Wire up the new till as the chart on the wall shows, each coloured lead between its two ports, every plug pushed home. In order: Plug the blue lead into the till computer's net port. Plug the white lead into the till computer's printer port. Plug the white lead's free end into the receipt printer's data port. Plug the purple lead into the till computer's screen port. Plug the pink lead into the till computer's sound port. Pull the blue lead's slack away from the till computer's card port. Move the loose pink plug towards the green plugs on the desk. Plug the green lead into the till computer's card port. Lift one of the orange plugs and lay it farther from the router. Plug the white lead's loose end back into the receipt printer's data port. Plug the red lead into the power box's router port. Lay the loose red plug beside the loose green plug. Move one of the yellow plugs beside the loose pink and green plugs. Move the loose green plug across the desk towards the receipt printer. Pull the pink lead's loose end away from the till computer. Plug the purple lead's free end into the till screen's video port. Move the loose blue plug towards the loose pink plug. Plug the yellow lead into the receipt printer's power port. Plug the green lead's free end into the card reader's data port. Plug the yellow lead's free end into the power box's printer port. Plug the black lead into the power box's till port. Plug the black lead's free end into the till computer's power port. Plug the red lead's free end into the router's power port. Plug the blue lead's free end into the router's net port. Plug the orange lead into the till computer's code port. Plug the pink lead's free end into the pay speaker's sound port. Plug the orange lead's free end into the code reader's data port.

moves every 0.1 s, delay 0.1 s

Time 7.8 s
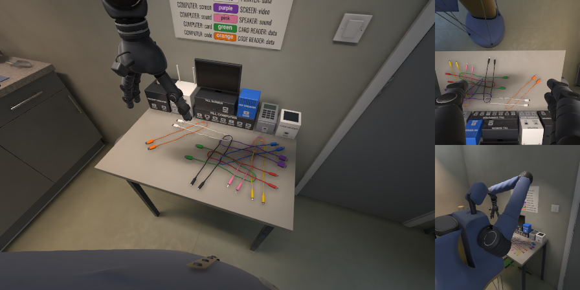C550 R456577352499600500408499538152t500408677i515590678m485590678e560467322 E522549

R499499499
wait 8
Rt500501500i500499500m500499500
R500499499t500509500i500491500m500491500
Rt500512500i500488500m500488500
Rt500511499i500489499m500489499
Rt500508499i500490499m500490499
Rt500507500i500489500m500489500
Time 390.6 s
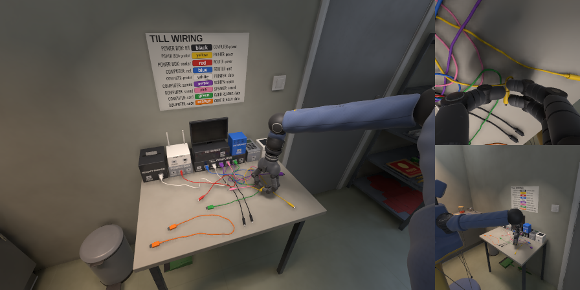C533 R557668409492599490582500442001t500485659i515507661m485512661e639539354 E483532

R498497497500455500500
R498497497500455500500e483489511
R496498497500463500500
R492498498500476500500
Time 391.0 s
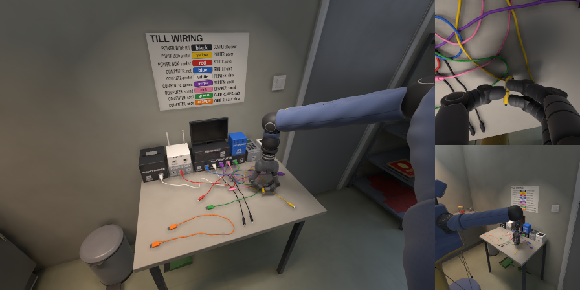C533 R557668408500599488600500504001t500485659i515507661m485512661e632534358 E483532

R486498499500496500500
R480497500500515500500i500488493m500487493
R476498501500531499500t500512492i500490494m500489494e494507506
R473498502500541499500t500514492i500489494m500488494e496509505
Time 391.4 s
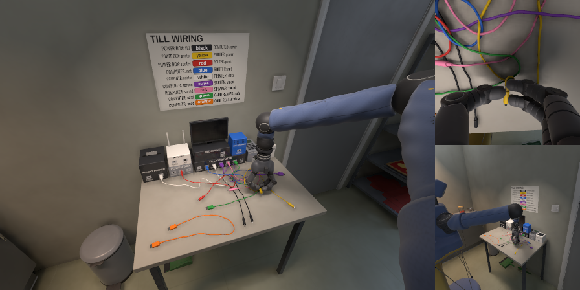C533 R550668408500599488600500501001t500485659i515507661m485512661e628535361 E483532

R472498503500545500500t500515491i500488493m500487493e497511504
R471499504501546500500t500516490i500487492m500486492
R475501505501544500500
R479502507501541500500
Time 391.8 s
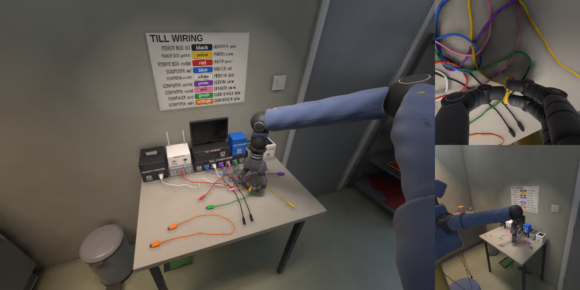C533 R539667410493599490580500440001t500486659i515507661m485512661e627540363 E483532

R487506507500535500500e501514502
R494509507500527501500e501512501
R499510506500517501500
R502510503501509500500
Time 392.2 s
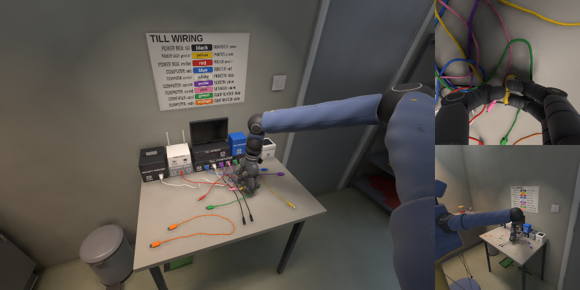C533 R534671414489599494545500411001t500486659i515507661m485512661e627544364 E483532

R502508501t500515490
R501504500t500512493i500490494m500489494
hold
R499501498500500500500t500514491i500488493m500488493
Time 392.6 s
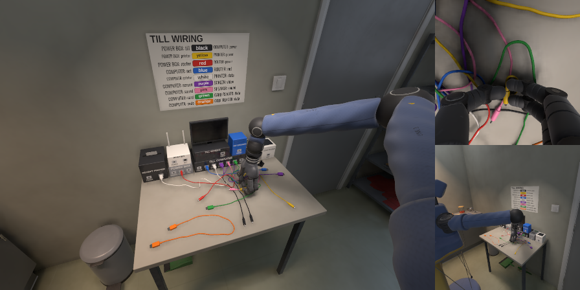C533 R535674415489599495540500408001t500485659i515507661m485512661e627546364 E483532

Rt500515491i500487492m500487493
R500500498t500516490m500486492
R500500498
hold
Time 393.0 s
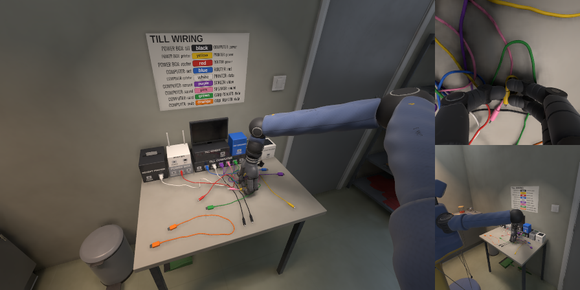C533 R535674415489599495540500408001t500486659i515507661m485512661e627546364 E483532

hold
hold
R500497498
R500494497
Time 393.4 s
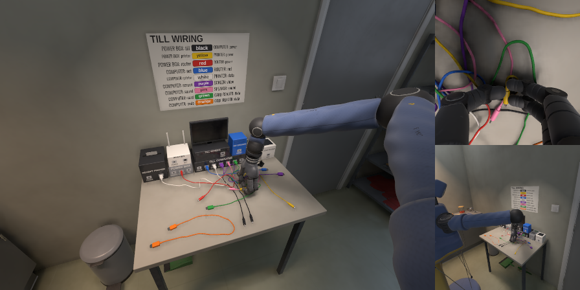C533 R535674415489599495540500408001t500486659i515507661m485512661e627546364 E483532

R499489495500496500500
R497484492500493500500t500513492i500489493m500489494
R492483487500488499500t500512493i500490494
R486486481500485499500
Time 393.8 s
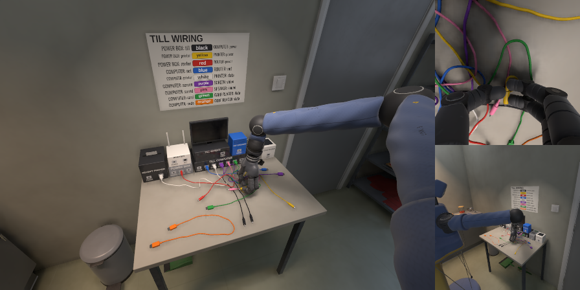C533 R534670413489599495546500411001t500486659i515507661m485512661e628543363 E483532

R480490479500485499500e487491507
R476493479500488500500e485493508
R472496481e482499510
R470499483499499500500e482502511
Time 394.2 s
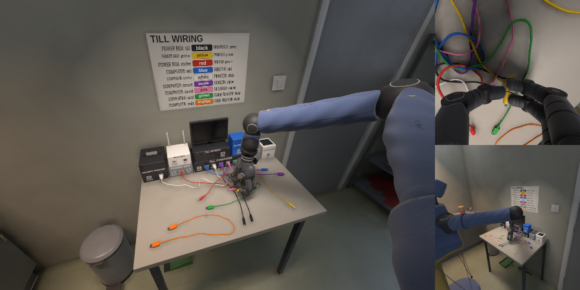C533 R525666405491599493562500422001t500485660i515507661m485512661e622540366 E483532

R472502487499503500500e481503511
R476502489500505500500
R483501492500505500500
R489500495500504501500
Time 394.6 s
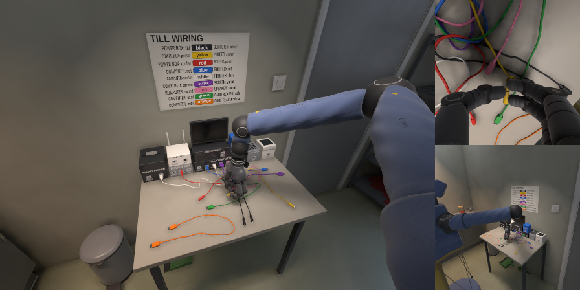C533 R514667400491599493559500419001t500485660i515507661m485512661e615540370 E483532

hold
R498499498
hold
hold
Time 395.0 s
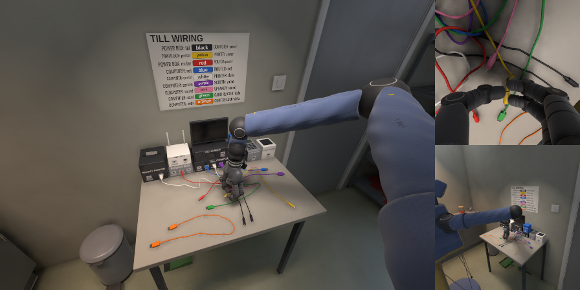C533 R513668399490599493557500418001t500485660i515507661m485512661e615541371 E483532

hold
hold
hold
hold
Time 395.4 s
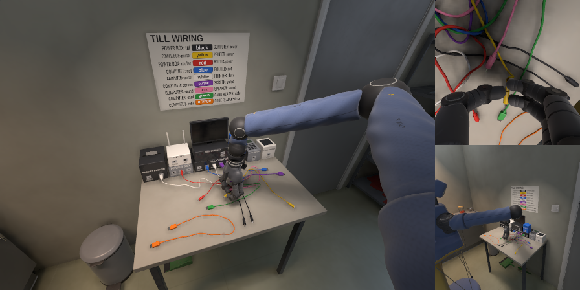C533 R513668399490599493557500418001t500485660i515507661m485512661e615541371 E483532

hold
hold
hold
hold
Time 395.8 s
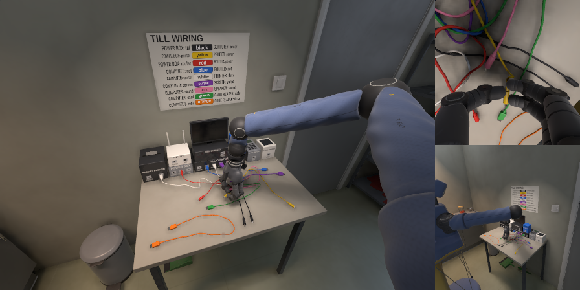C533 R513668399490599493557500418001t500485660i515507661m485512661e615541371 E483532

hold
hold
R497500500500502499500
R494502501500505499500
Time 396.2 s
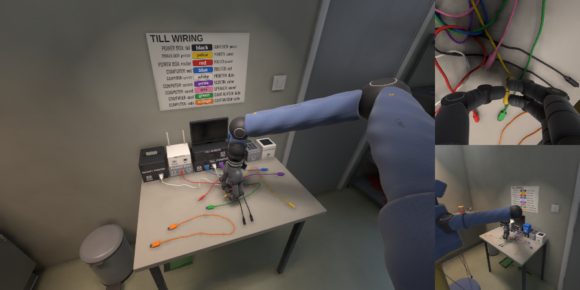C533 R513668399490599493557500418001t500485660i515507661m485512661e614541371 E483532

R491506503500508500500
R490510503500510500500
R491511503501509500500
R493510502501507500500
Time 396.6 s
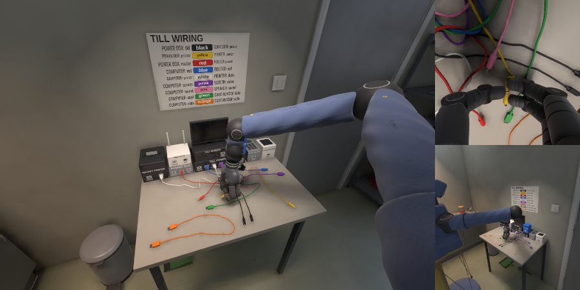C533 R509671401490599494546499411001t500485660i515507661m485512661e611544373 E483532

R496507501
R499504500500502500500
R500502499t500513492i500489493m500488494
Rt500514491i500488493m500487493
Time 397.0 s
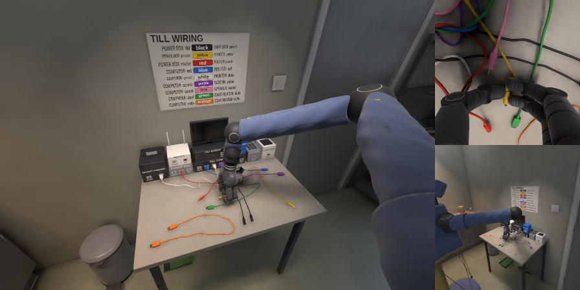C533 R508674402490599495541500409001t500485659i515507661m485512661e610546374 E483532

Rt500516490i500487492m500486492
hold
hold
R499499499500500500500
hold
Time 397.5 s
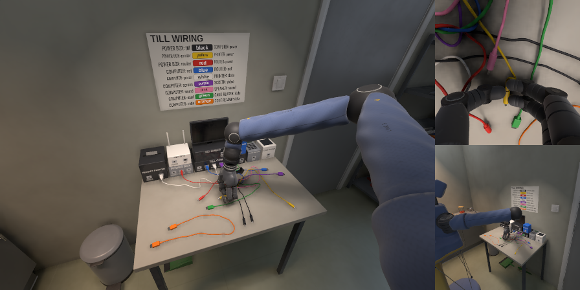C533 R508674402490599495541500409001t500486659i515507661m485512661e610546374 E483532

R500499499
hold
R499498499500500500500
R499499499
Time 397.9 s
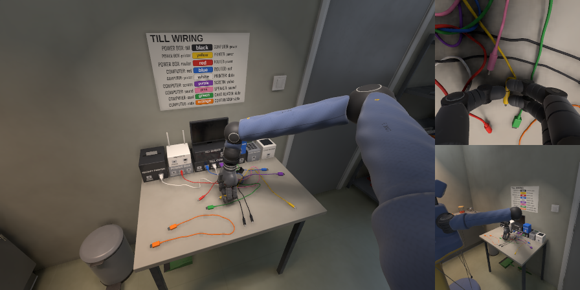C533 R508674402490599495541499409001t500486659i515507661m485512661e610546374 E483532

hold
hold
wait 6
Rt500512492i500491494m500490494
Rt500503496i500501497m500498497
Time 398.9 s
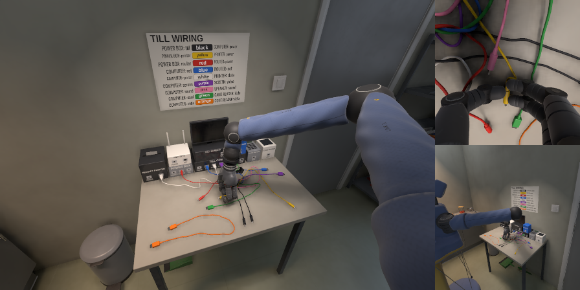C533 R508674402490599495541499409001t500486659i515507661m485512661e610546374 E483532

Rt500495500i500510499m500506499
Rt500494500i500512499m500507499
Rt500493501i500512500m500508500
R499498499t500497500i500506500m500504500
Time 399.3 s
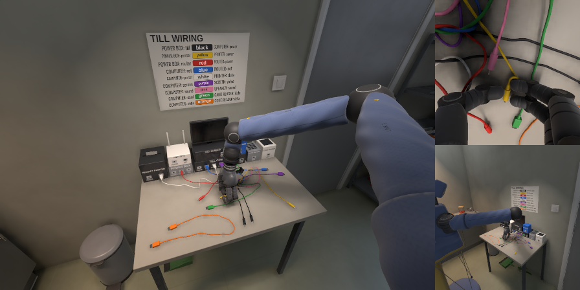C533 R508674402490599495541499409015t500480659i515518660m485518660e610546374 E483532

Ri500502500
hold
Ri500499500
hold
R500497498
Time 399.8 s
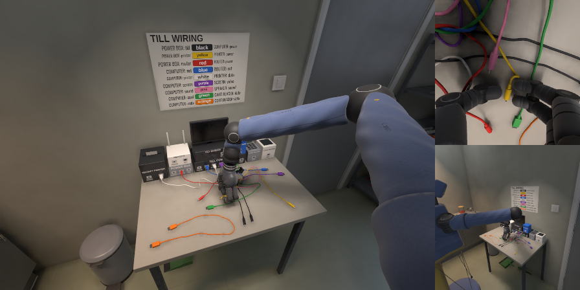C533 R507674402490599495541499409018t500479659i515519660m485519660e610546374 E483532

R501494498
R500487497500499501500
R498481497500500501500
R493476493500502501500
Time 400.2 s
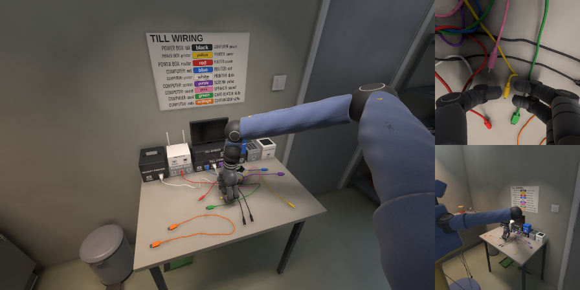C533 R508670401489599495541500409018t500479659i515519660m485519660e612544373 E483532

R488474487500503502500t500499500i500501501m500501500
R483474481499505503500
R479475477498506504500i500502500e502493498
R478477476498506504500t500499500i500501500m500501500
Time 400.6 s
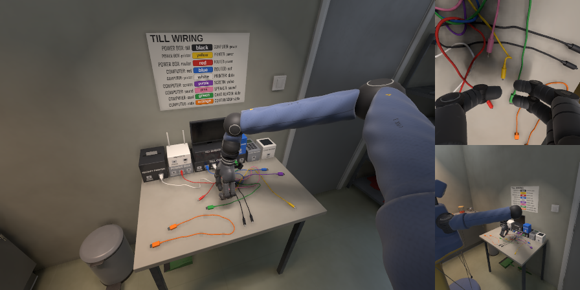C533 R501659395484599495535501406019t500478659i515520660m485520660e613541372 E483532

R480480478498505503500
R486486484499504503500
R491491490499503502500
R496495494
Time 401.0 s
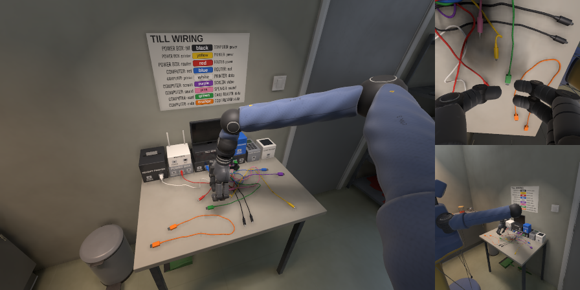C533 R495654388480598495529501404020t500478659i515521660m485521660e613539371 E483532

hold
hold
R499499499
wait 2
R499505498501501499500
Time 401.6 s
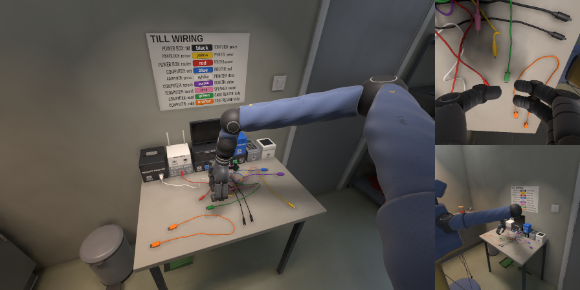C533 R494653388480598494529500404020t500478659i515521660m485521660e613539371 E483532

R498513498501502498500
R496525498501503496500
R496533498501504495500e478514511
R496534498502503495500e480513510
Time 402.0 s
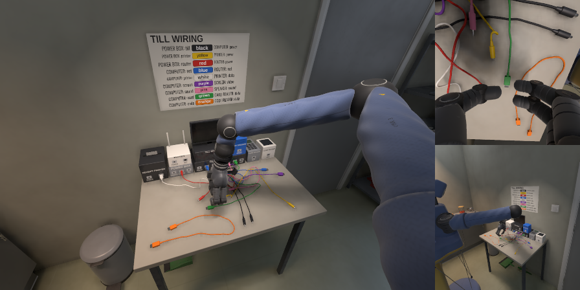C533 R493663387485599496525500403020t500478659i515521660m485521660e607543375 E483532

R497528498502502496500
R498521498
R500515498
R500510499500501500500
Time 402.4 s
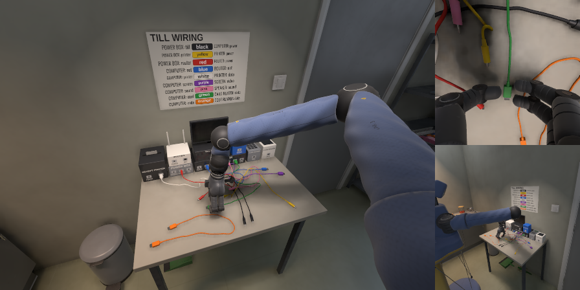C533 R493673387488599497523500403020t500478659i515521660m485521660e602547377 E483532

R500505499
R499501499
hold
Rt500505500i500496500m500496500
Ri500495500m500495500
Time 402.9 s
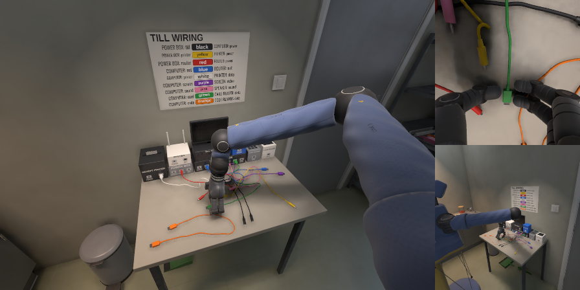C533 R493674387488599497522500403020t500478659i515521660m485521660e602548377 E483532

Rt500505500i500495500m500495500
Rt500504500i500495500m500495500
Rt500498500i500495500m500499500
Ri500495500
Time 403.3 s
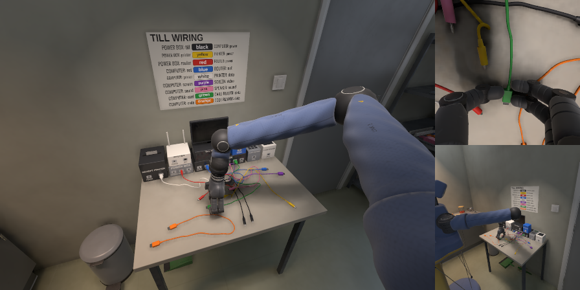C533 R493674387488599497522500403010t500483659i515514660m485516661e602548377 E483532

Ri500495500m500501500
Ri500495500
Ri500495500m500501500
Ri500495500
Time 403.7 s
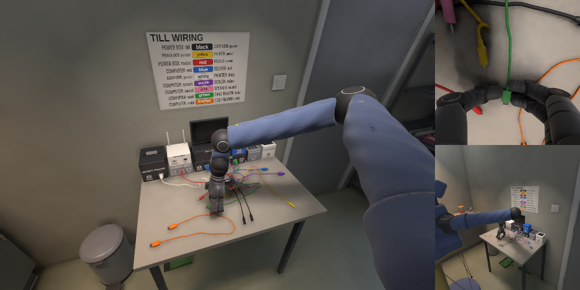C533 R493674387488599497522500403010t500480659i515509660m485517660e602548377 E483532

Rt500503499i500499499m500498499
Rt500505498i500498498m500496498
Rt500506497
Rt500506498i500497498m500496499
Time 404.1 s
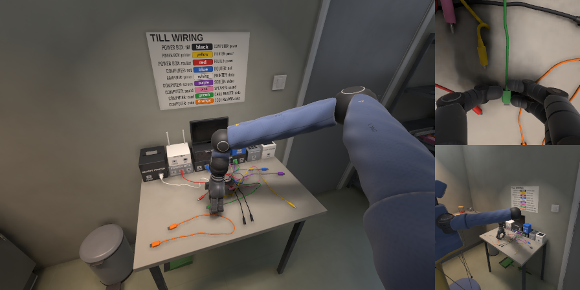C533 R493674387488599497522500403008t500481659i515508660m485516660e602548377 E483532

Ri500496498m500496499
Rt500503499i500497499m500497500
Rt500504498i500496498m500497499
hold
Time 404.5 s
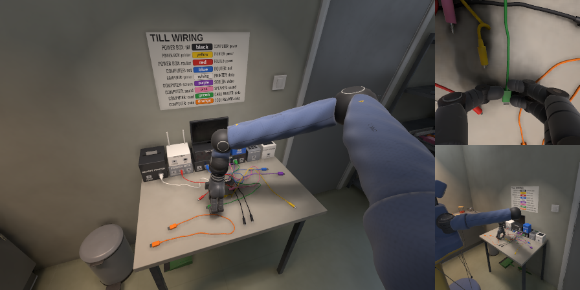C533 R493674387488599497522500403007t500482659i515508661m485515660e602548378 E483532

R499497499
R500493499
R503486500
R508479502501499500500
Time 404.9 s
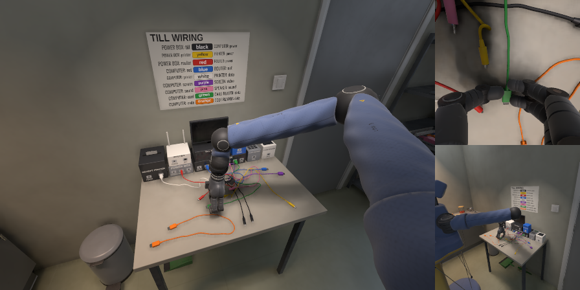C533 R493672387488599497522500403007t500482658i515509661m485515660e603547377 E483532

R518472506e520484490
R527469509500499500500t500505498i500495497m500496498e526482486
R534465513
R538464514t500506497i500494496m500495498
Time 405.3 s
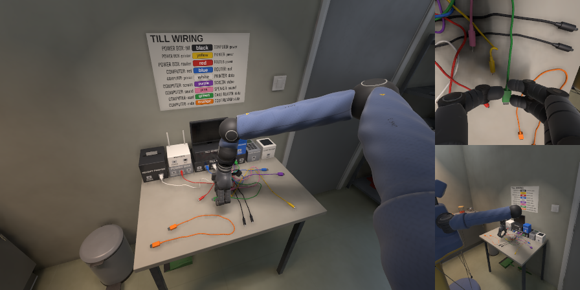C533 R504660391488599498524501403007t500482658i515509661m485515660e614540371 E483532

R539461516
R538461517500501499500t500507497i500493496m500494498e530485479
R537461518e528484479
R535460518500502499500t500509496i500492496m500493497e525485480
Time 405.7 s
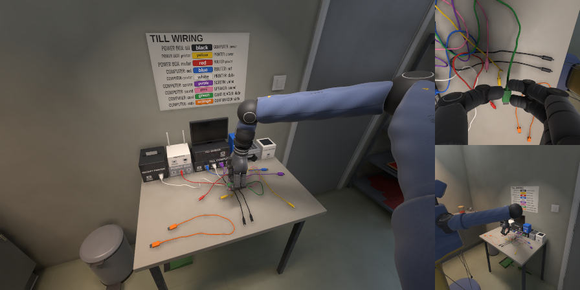C533 R520644398487599498523501403007t500483659i515509661m485515660e628534361 E483532

R533458519500503499500e522486481
R528457519500504499500t500510495i500491495m500492496e515486485
R522454521500504499500e508484489
R516451523500504499500t500511494i500490494m500491495
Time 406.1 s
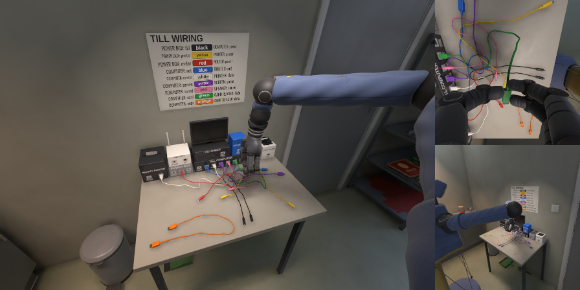C533 R533626407487599498518501402007t500483659i515509662m485515661e636527354 E483532

R509450523500504499500
R503450523500504499500t500512493i500489493m500490495e489478501
R493452521500503499500e479463502
R483453520500502499500e469448501
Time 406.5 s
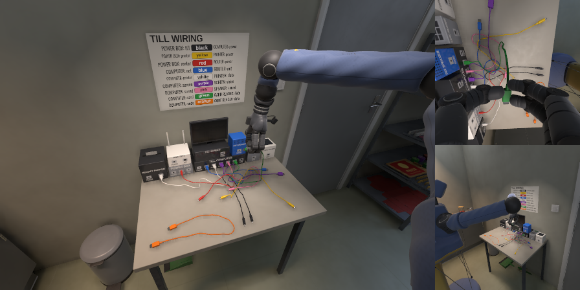C533 R535607417487599499513500401006t500483659i515509662m485515661e632516353 E483532

R473453518t500513493i500488493m500489495e460439499
R468455516e456441498
R463460515501498499500t500514492i500487492m500488494e455456503
R460467513501497499500e456473509
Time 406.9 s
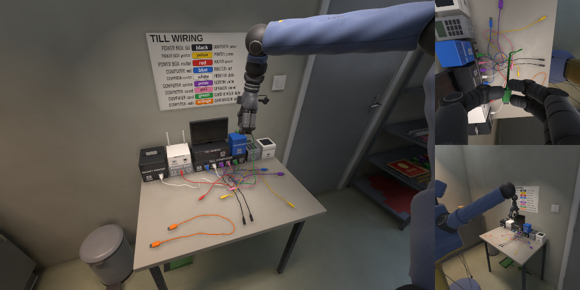C533 R523588425488599499513500401006t500483659i515509662m485515661e615493353 E483532

R459477510500495500500t500515491i500486491m500487493e460485512
R463484507500495500500e466491511
R473489504501496500500e476495508
R483493501e486498505
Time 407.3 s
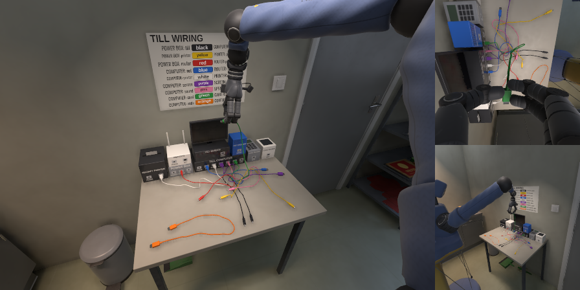C533 R508581429489599498519500402006t500483659i515509662m485515661e600487357 E483532

R492496499
R497498498500500501500
hold
hold
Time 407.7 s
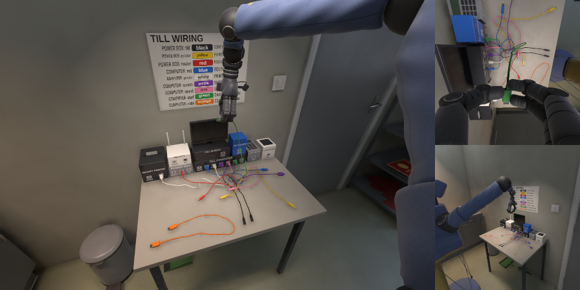C533 R506581429488599498520500402006t500483659i515509662m485515661e599486357 E483532

hold
hold
hold
hold
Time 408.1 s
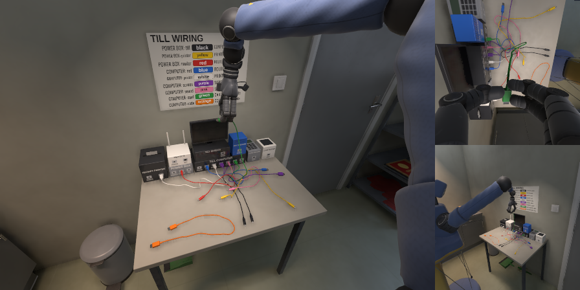C533 R506581429488599498520500402006t500483659i515509662m485515661e599486357 E483532

R500498499
R499498499
R493498497500499500500
R485498495
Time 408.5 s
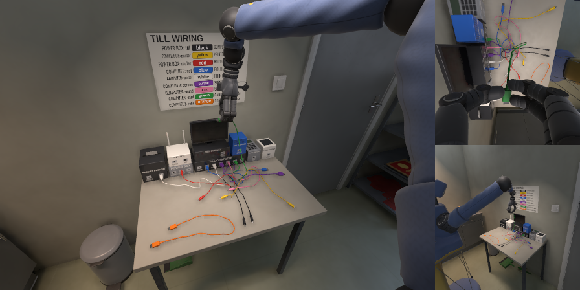C533 R505581429488599498520500402006t500483659i515509662m485515661e598486357 E483532

R473497493500498500500
R462496491500497500500
R454497489500496499500e465496509
R449498488500496500500e461496509
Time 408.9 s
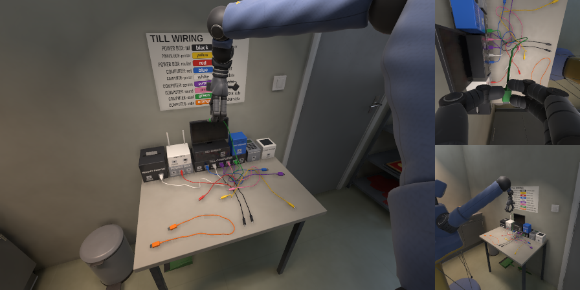C533 R491580426488599497524500403006t500483659i515509662m485515661e587485360 E483532

R448500488500496500500
R450504488500496500500
R454512488500497501500
R456520488500497501500
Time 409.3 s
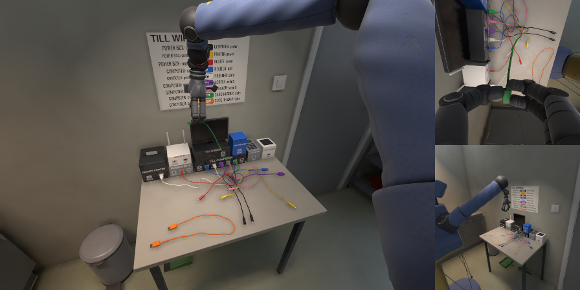C533 R471582422489599496529500404006t500483659i515509662m485515661e572485364 E483532

R459528488500496501500e469514514
R458532488500496501500
R460532488501496501500
R463534487501495500500
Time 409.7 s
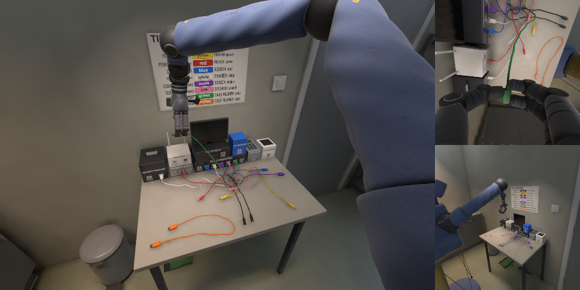C533 R453596418489599495535500406006t500483659i515509662m485515661e559491370 E483532

R468537486500492500500
R473540485500489501500
R481543484500485501500e483522510
R487546482501481501500e484519508
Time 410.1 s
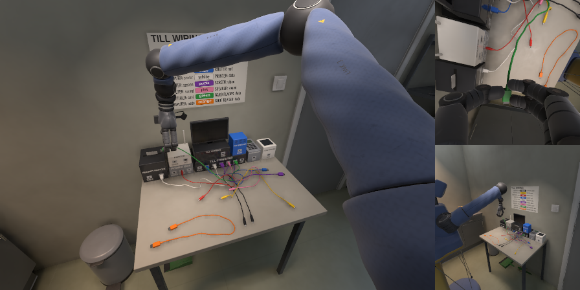C533 R442613412490599493549499413006t500483659i515509662m485515661e549499374 E483532

R494544480501478501500
R502543477500476501500
R511539475500474501500
R519537472500471501500
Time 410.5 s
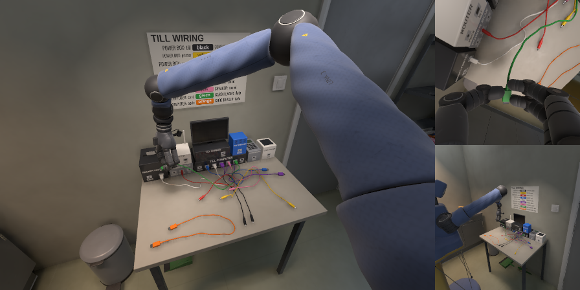C533 R442632403492599491576500435006t500483659i515509662m485515661e546505377 E483532

R525535470500469501500
R527533470500470500500e506504502
R528531470500472500500e506502501
R529531469500474500500e509507503
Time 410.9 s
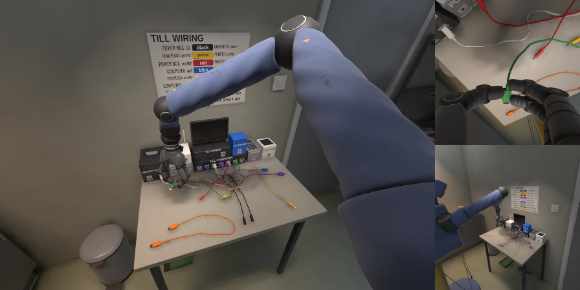C533 R453647391497599489597500474006t500483659i515509662m485515661e549506377 E483532

R531530469499476500500e517521508
R531528469499478500500e519524509
R529526470500481500500e517520507
R524523471500484500500e517526508
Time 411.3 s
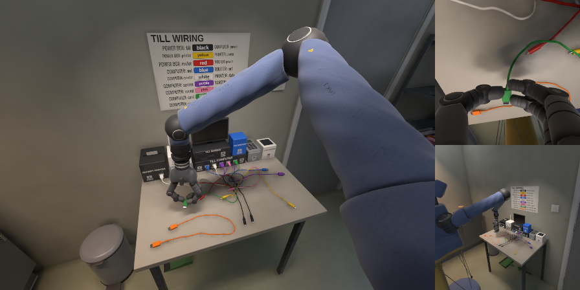C533 R466660378500599488600501506006t500483659i515509662m485515661e557514380 E483532

R519520474500488500500e515527507
R516518475500491499500e508519505
R513516478500493499500
R510516481499494500500
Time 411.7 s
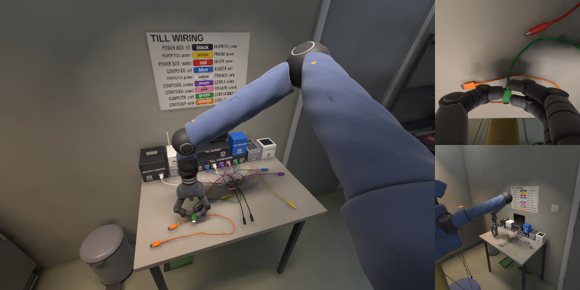C533 R473668368502599488598500521006t500483659i515509662m485515661e561521382 E483532

R508515486499496500500
R505511491500498500500
R502508494
R500505497
